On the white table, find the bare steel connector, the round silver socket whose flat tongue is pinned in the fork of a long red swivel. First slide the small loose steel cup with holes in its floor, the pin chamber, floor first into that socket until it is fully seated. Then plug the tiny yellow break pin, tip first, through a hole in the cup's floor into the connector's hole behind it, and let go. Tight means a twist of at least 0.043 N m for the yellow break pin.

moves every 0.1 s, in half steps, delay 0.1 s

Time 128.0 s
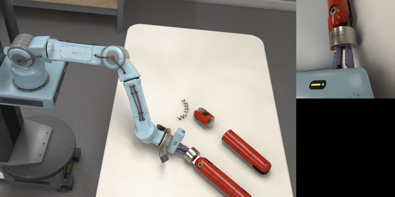C547 R565825466591526466464589473007e485762539

hold
R499502498502500499510
R496502502
R495502504501498502500
R494500507501496502500
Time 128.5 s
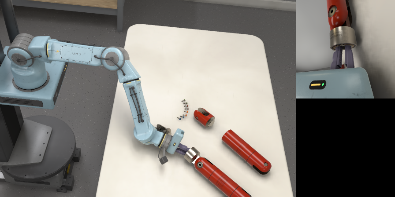C547 R565825466591524467467591476009e485762538

R495498504503498501497
R496498506501498502500
R497500503497498503500
R498500501493498510500
R498500501476496530500
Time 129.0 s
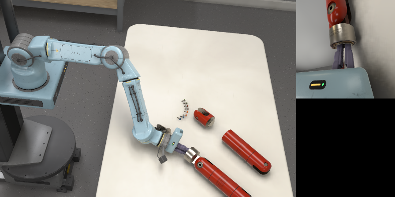C547 R564825467592526469466591476006e485760538

R498500501458496549500
R496500502451496557500
R496500500448496560500
R497498497448498560500e500486530
R499498498455498552500e495470502
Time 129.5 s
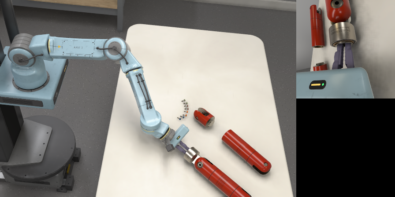C547 R563825467578548461438560449006e487760550

R497498497459498546500e491462484
R497500497460498544500
R499496498460498544500e486466458
R499494498458498545500
R498496496459498546500
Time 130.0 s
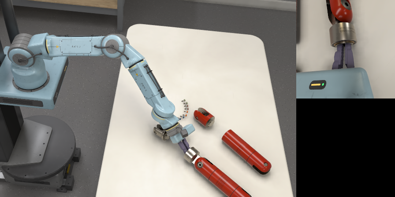C547 R563825466554558439425501434006e484752545

R499498498462498543500
R498500496469500533500
R501500497478500520500
R498500496
R499498498497498503504
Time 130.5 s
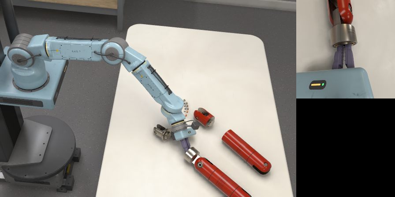C547 R563824466534551421435451441006e485756543

hold
hold
R503500497499500498500
R504502494500500496500
R506502493501498493500
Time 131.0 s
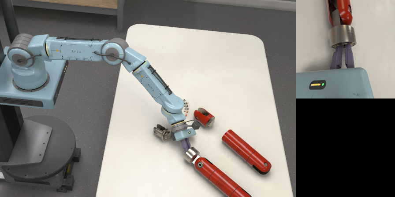C547 R563824465534550420436450442009e485757543

R506502493506498489500
R504502494512500484500
R502502495518502481500
R501502497514502483500
R501500497510500487495
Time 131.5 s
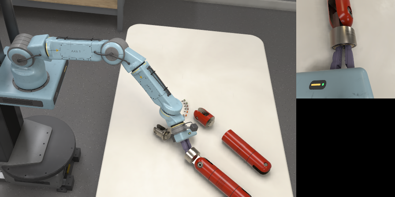C547 R564824465539551424432460438009e485756542

R501500497506500493500
R501500497509500491500
R502502499521502478500
R502502499529502466500
R500504500530502465500
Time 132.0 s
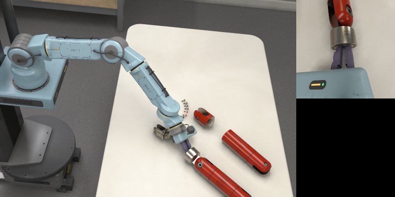C547 R564825465547555431427480435007e484754543

R500504500529504467500e512536543
R500504500529504467500
R502504499530502465500
R503504501536502458500
R502502499544504450500
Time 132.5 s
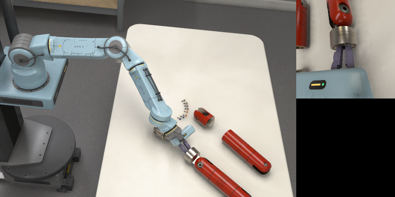C547 R564825465562554444426519436007e487761552

R502502499547504449500
R503502501552504444500
R503500501550504445500
R502500499539502454500
R502500499529502467500
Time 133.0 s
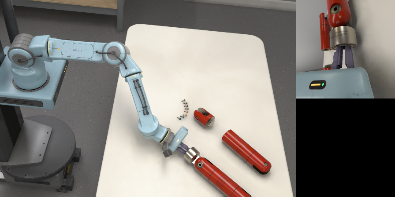C547 R565825466586535463452579462007e486761543

R502500499520502480500
R502500499510502489500
hold
hold
hold
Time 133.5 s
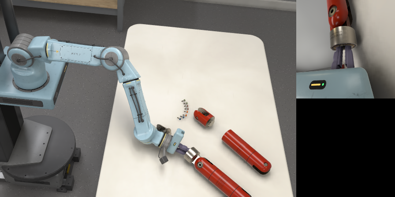C547 R565825466591525467467591476007e485761537

R499502498500500500510
R498502501
R495502504
R494500507500498500500
R495498504
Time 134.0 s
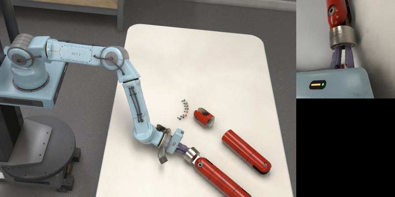C547 R565825466591525467467591476010e485761538

R495498504501496502494
R496496506499496503494
R496496506493498510494
R497502503476498530504
R498500501458496549500
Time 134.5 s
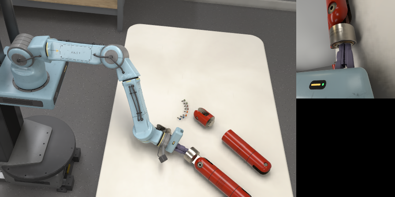C547 R564825467590529468461588471001e485759538

R498500501448494560500
R497500499444496566500e505494550
R496498500443498564500e500478529
R497498497447498558500e495472504
R498498496452498554500
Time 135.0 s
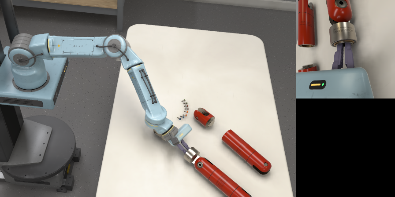C547 R563825467566555449427530438006e486757550

R499496498453498551500
R499494498452498554500e494486472
R498496496452498554500
R497500497456498550500
R499500498469498533500
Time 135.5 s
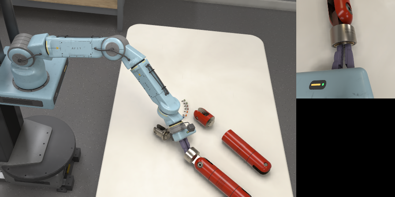C547 R563824466540554426431465437006e485754546

R501498497482498519500
R501500497494500507503
hold
hold
R499500498499500498500
